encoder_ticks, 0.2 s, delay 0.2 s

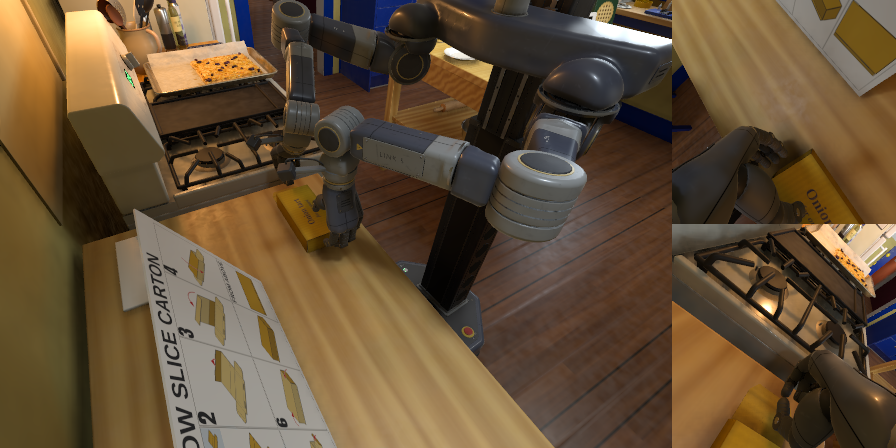R joints 35 101 -107 98 86 -99 156, 446 -221 928, 1 13 -99, -7 -99 -13, 0, tips 18 39 106, 19 55 108, 6 43 74, -10 40 66, -22 39 59. L joints 18 98 -94 86 98 -87 154, 469 1 971, -4 -60 -80, -6 -80 60, 59, tips 15 -10 124, 21 -84 126, 4 -84 126, -13 -84 122, -28 -87 109. Torso joints 563. Base. Camera 756 466 1499, -41 -59 -69, -83 55 2
2441,3194,834,3166,3027,922,3821,0,18,39,106,19,55,108,6,43,74,-10,40,66,-22,39,59,2250,3162,981,3028,3159,1061,3801,59,15,-10,124,21,-84,126,4,-84,126,-13,-84,122,-28,-87,109,563,0,0,2048

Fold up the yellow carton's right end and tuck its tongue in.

2441,3188,833,3162,3026,925,3817,0,18,38,107,18,56,108,6,43,75,-10,40,65,-21,39,60,2250,3162,981,3028,3159,1061,3801,60,15,-10,124,21,-84,126,4,-84,126,-13,-84,122,-27,-87,109,563,0,0,2048
